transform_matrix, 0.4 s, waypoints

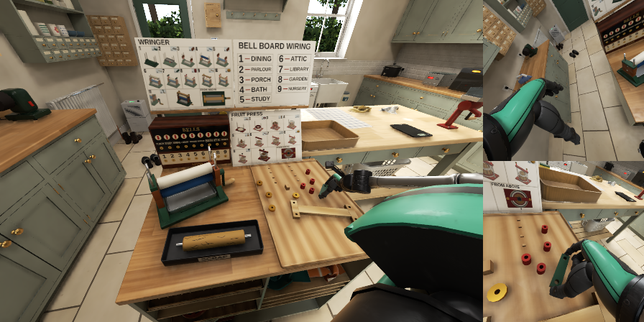R 345 -623 45, 31 15 -94, 44 -90 0, 50, tips 15 3 125, 15 92 126, 6 44 65, -9 41 57, -21 41 52. L 420 337 505, 0 0 -100, -100 0 0, 96, tips 15 12 123, 21 -106 124, 4 -106 125, -13 -107 122, -28 -104 102. Base. Head -29 35. Camera 90 -44 574, 70 -40 -59, -49 -87 1
right matrix: 0.841 0.444 0.309 0.345 0.417 -0.896 0.151 -0.623 0.344 0.002 -0.939 0.045; gripper: 0.050; thumb: 0.015 0.003 0.125; index: 0.015 0.092 0.126; middle: 0.006 0.044 0.065; ring: -0.009 0.041 0.057; little: -0.021 0.041 0.052
left matrix: 0.000 -1.000 -0.003 0.420 -1.000 0.000 0.000 0.337 0.000 0.003 -1.000 0.505; gripper: 0.096; thumb: 0.015 0.012 0.123; index: 0.021 -0.106 0.124; middle: 0.004 -0.106 0.125; ring: -0.013 -0.107 0.122; little: -0.028 -0.104 0.102
base: 0.000 0.000 0.000
head: -0.512 0.609

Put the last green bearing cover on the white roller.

right matrix: 0.784 0.549 0.290 0.375 0.516 -0.836 0.186 -0.581 0.344 0.003 -0.939 0.091; gripper: 0.036; thumb: 0.016 0.025 0.125; index: 0.017 0.069 0.126; middle: 0.006 0.044 0.064; ring: -0.010 0.043 0.056; little: -0.021 0.041 0.051
left matrix: 0.001 -1.000 -0.001 0.420 -1.000 -0.001 0.000 0.338 0.000 0.001 -1.000 0.505
base: 0.000 0.000 0.001
head: -0.503 0.609
